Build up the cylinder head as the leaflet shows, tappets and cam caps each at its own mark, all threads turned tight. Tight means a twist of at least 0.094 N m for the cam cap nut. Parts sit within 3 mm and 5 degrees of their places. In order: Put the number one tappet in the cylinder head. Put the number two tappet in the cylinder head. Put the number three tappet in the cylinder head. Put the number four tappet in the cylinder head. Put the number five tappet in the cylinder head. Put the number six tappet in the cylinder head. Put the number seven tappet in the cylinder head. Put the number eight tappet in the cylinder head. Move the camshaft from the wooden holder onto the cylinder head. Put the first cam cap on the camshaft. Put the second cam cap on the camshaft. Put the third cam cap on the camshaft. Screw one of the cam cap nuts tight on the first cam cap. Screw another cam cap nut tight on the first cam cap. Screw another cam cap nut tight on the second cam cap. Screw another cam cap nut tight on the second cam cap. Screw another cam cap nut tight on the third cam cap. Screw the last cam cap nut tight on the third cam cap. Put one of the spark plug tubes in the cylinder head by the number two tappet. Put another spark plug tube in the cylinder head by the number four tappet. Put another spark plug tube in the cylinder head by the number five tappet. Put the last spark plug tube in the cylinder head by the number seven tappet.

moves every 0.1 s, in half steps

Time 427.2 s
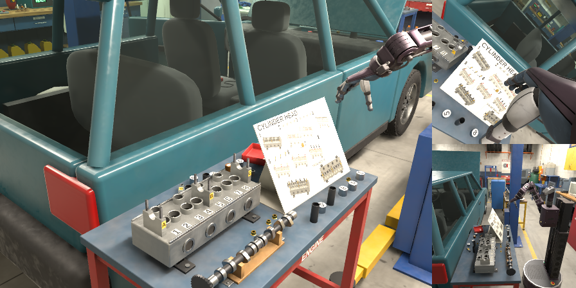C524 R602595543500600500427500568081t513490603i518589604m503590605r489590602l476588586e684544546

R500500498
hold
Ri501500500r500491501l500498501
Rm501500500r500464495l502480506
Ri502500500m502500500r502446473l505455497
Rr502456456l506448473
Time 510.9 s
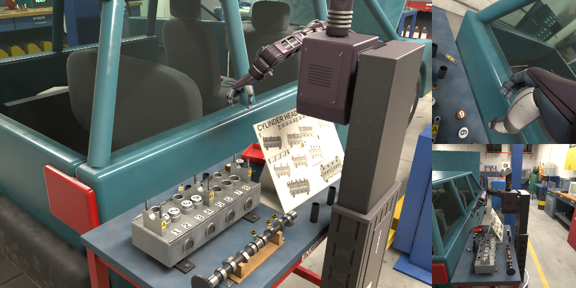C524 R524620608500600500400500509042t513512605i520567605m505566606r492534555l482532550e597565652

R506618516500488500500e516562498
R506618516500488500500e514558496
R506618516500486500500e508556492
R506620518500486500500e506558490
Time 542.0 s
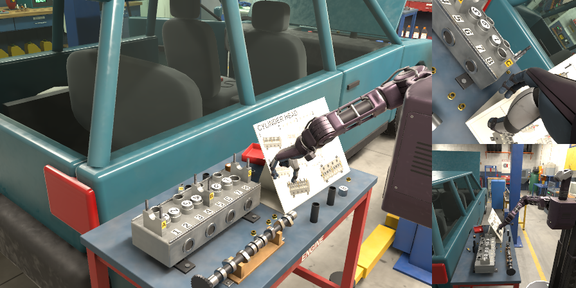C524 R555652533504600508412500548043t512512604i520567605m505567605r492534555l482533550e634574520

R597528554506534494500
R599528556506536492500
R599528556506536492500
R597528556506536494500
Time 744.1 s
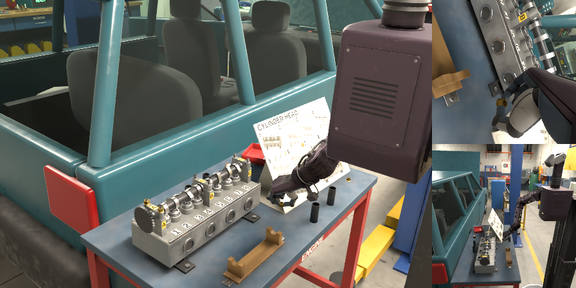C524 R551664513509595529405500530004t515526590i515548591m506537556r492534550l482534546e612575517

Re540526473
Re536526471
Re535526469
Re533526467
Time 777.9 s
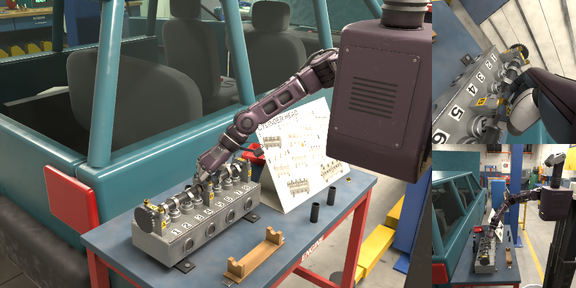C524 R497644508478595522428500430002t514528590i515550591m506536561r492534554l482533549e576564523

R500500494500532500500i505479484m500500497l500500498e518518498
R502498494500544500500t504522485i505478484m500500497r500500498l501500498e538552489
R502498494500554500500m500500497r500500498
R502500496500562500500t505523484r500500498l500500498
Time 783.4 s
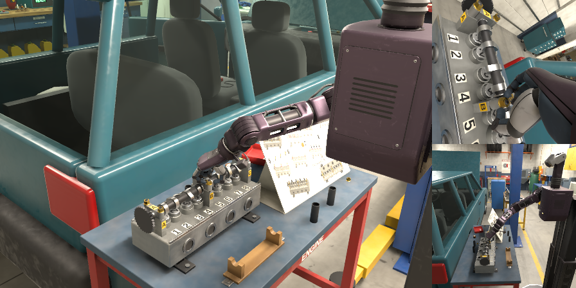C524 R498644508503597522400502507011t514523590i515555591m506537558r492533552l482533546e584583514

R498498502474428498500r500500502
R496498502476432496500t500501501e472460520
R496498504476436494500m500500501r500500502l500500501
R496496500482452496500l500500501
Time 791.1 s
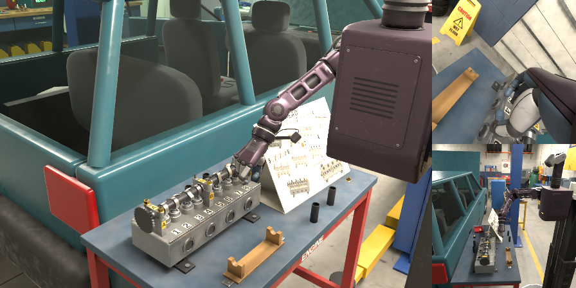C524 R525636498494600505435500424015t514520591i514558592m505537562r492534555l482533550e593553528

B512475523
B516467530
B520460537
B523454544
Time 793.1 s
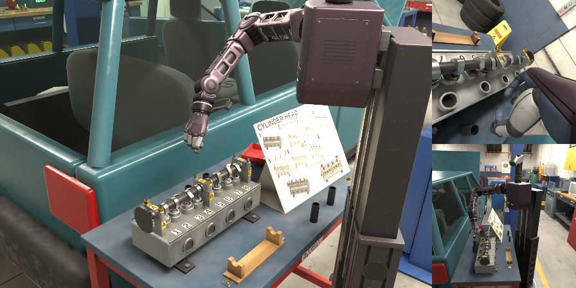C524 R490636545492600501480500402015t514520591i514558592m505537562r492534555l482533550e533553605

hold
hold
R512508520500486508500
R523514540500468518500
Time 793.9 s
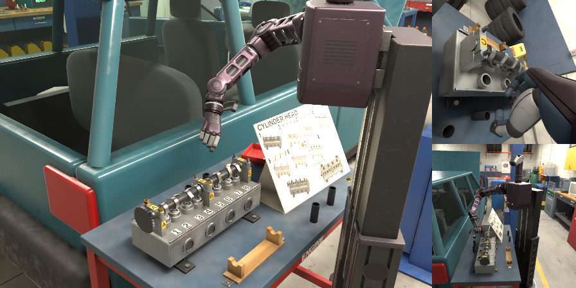C524 R498643562472596495517499401015t514520591i514558592m505537562r492534555l482533550e548559610

R547546587
R541560577e526520500
R529582552502498500500
R514598528
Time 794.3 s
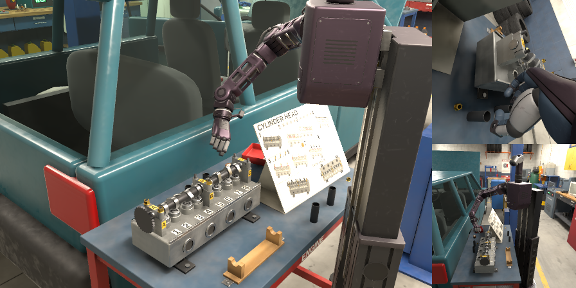C524 R505655576470595493521499402015t514520591i514558592m505537562r492534555l482533550e555563610

R504612508
R500608500e483590452
R500594496e491584452
R502570498e497566458
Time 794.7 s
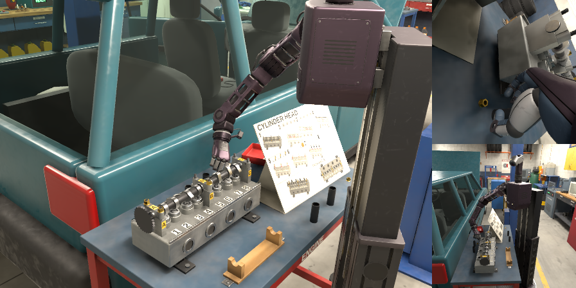C524 R505675576470595493521499402015t514520591i514558592m505537562r492534555l482533550e551579602

R502540498
hold
R500502498
hold
hold
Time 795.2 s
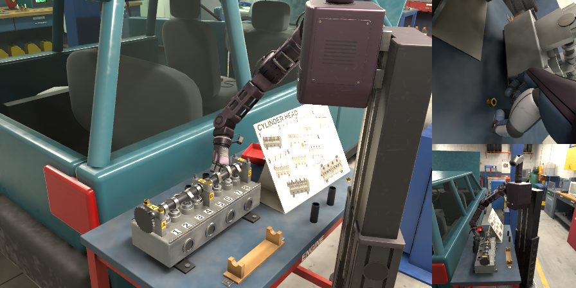C524 R505679576470595493521500402015t514520591i514558592m505537562r492534555l482533550e551584598

R496512490500506500500
R492526484500510502500e502528478
R492540484e497540466
R496542492
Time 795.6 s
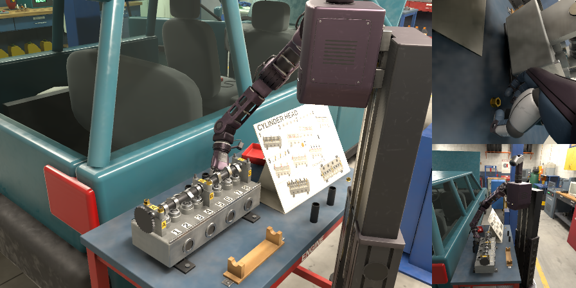C524 R504684574469595494517500401015t514520591i514558592m505537562r492534555l482533550e551588595

R500530496
hold
hold
hold
Rt500505500i500495500
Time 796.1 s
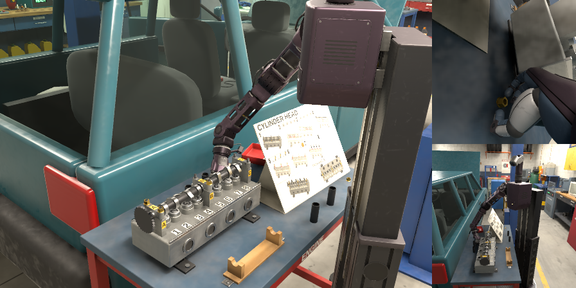C524 R504686574469595494517500401015t514520591i514558591m505537562r492534555l482533550e549591592

hold
hold
R500500500i501496501
Rt501502500i501496501
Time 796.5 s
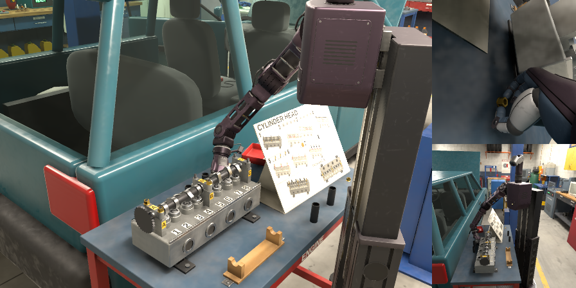C524 R504686574469595494517500401007t514525591i515553591m505537562r492534555l482533550e549591592

Rt500497500i500496501
Ri500495500
Ri500495500
Ri501495500
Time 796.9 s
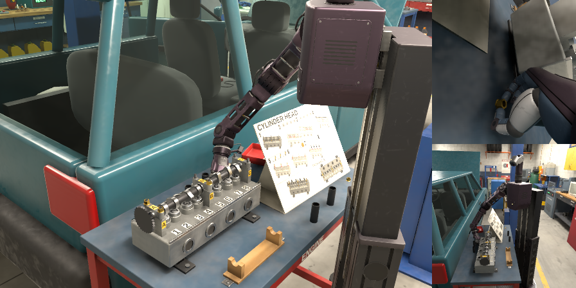C524 R504686574469595494517500401007t514522590i516547591m505537562r492534555l482533550e549591592

Ri500496501
Ri500496500
Rt500503499i500500499
Rt500505499i500499499m500500497r500500498l500500498
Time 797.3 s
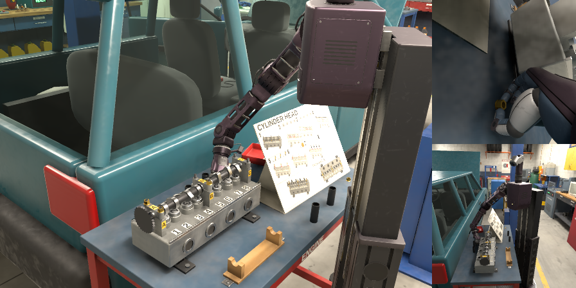C524 R504686574469595494517500401006t514522591i516545591m505537562r492534555l482533550e549591592

hold
R500484498r500500497
R500456498t501502499i501497499m500500497l501500498
R498422498t501501499r500500498
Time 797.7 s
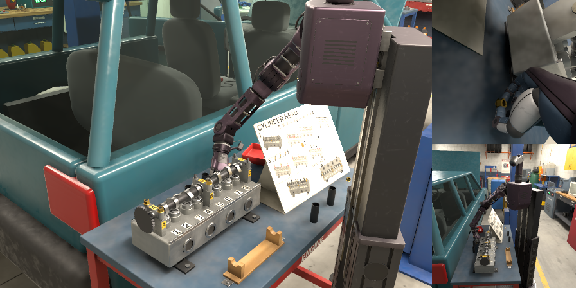C524 R504684574469595495517500401004t514525591i516547592m505537559r492534552l482533548e551589594

R500394498t500500499
R502380496r499501499l500501499e529408566
R500376494
R494386474500494498500t500501499
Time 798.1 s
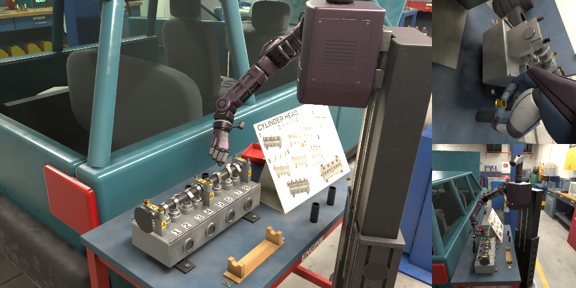C524 R504662574469595495517501401005t514524590i516546592m505537557r491534551l482534546e556573607

R485406442500484498500t500502499i500496498r500500499
R473432412500474500500m500500499l500500499
R468454395500468500500
R466466387500468498500t500501499i500497498e430510475
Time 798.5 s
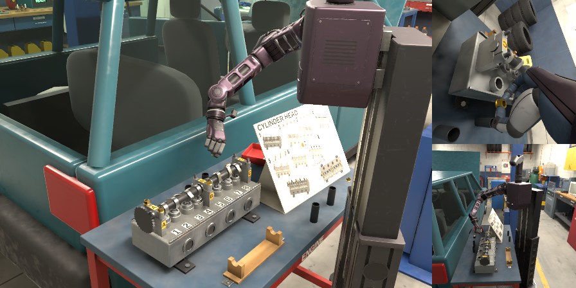C524 R499647558470595491533501406004t514525590i516546592m505537556r492534550l482534545e552567608

R466468385498466498500e423514467
R466468383498466500500e417512461
R466470383500466500500m500500501l501500501
R466470383500466500500r500500501
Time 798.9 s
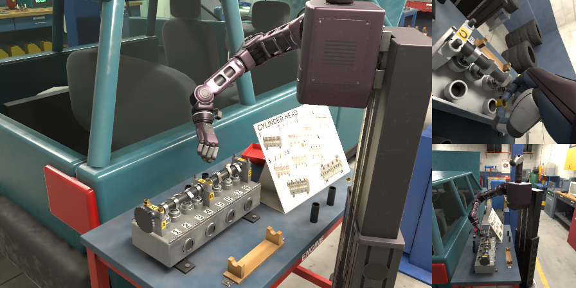C524 R493642536474595484553501415005t514525590i516546591m505537557r492534550l482534546e536570601

R466468385500468500500
R470472393500470500500
R475476412500476500500e435500441
R485484442500484500500
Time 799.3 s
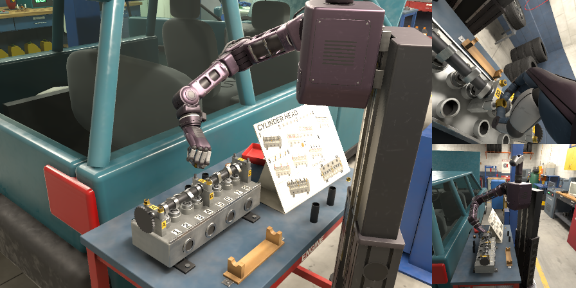C524 R488637517477595480568500426005t514525590i516546591m505537557r492534551l482534546e522572588

R492490470
R500498492
hold
hold
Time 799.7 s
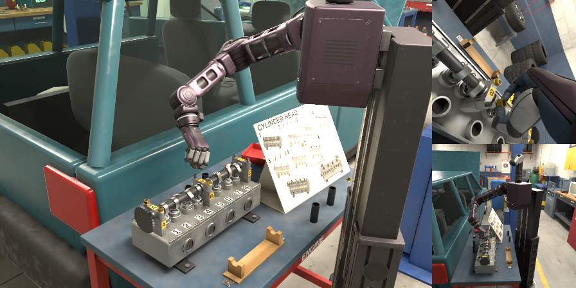C524 R487636515478595479569500428005t514525590i516546591m505537557r492534551l482534546e519571586

hold
R500500496500498500500e492490500
Re486478500
Re484474500
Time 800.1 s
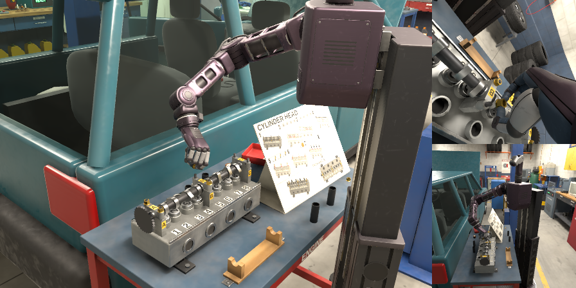C524 R487636515478595479570500428005t514525590i516546591m505537557r492534551l482534546e518569586

hold
hold
hold
R504510498
R504518498
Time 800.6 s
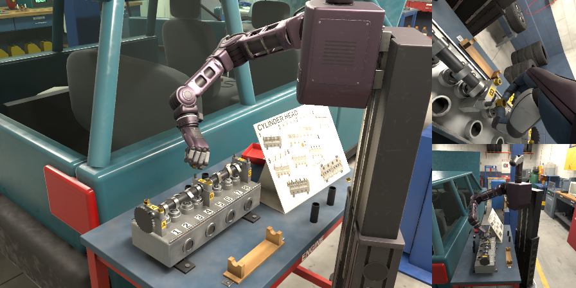C524 R487636515478595479570500428005t514525590i516546591m505537557r492534551l482534546e517568586

R504518496
hold
hold
hold
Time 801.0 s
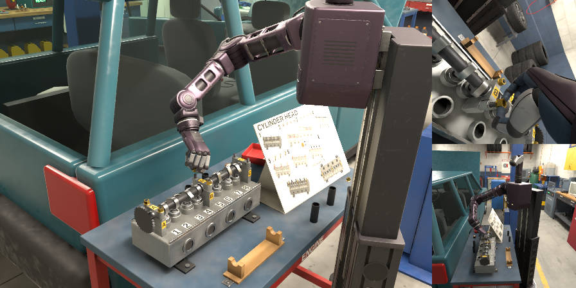C524 R487639515478595479570500428005t514525590i516546591m505537557r492534551l482534546e517569585

R502498496496500496500t499500500i501496498
R500498494494500494500
R500502494
R500504496498500498500
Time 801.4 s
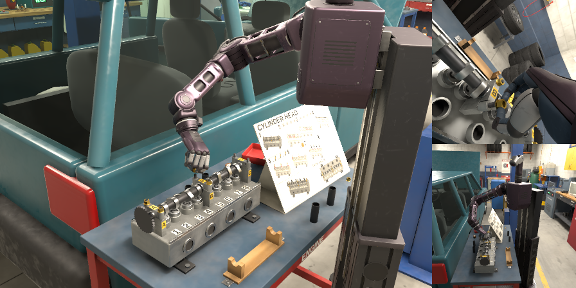C524 R487639514480595476570496428005t514524591i516546591m505537557r492534551l482534546e517570584

R502508498
R502510498
R502512498
R500512498
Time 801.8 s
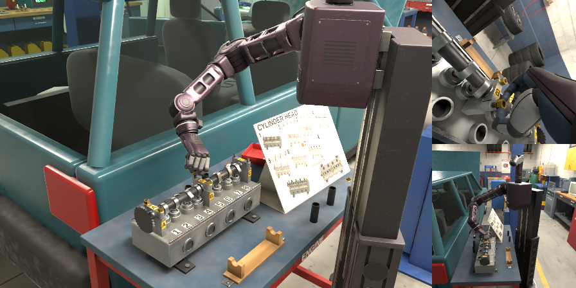C524 R488641514481595476569496428005t513524591i516546591m505537557r492534551l482534546e517571584

R500512498t501501499
R502514498500504500500
R502510498500516500500
R500506498500530500500
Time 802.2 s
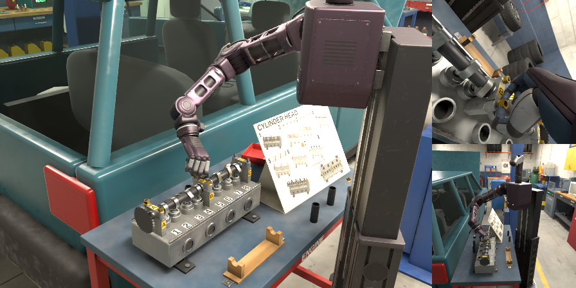C524 R488643514479595477565496424005t514524590i516546591m505537557r492534551l482534546e518573584

R498500498500540500500e516490522
R500500500500544500500
R498498500502542500500i500497499
R498498500500540500500
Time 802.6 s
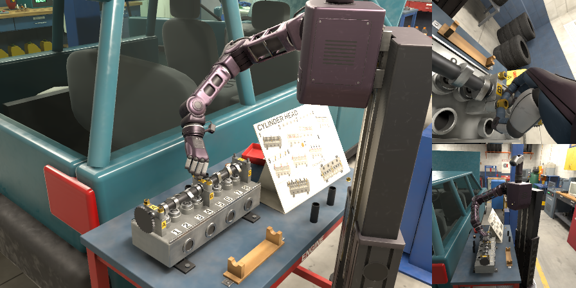C524 R487643514474595484542496409005t514524590i516546592m505537557r492534551l482534546e521571588

R498498498500526500500
Ri501497498
Rt500502500i501496498
Ri501496497m500500499r500501499l500500499
hold
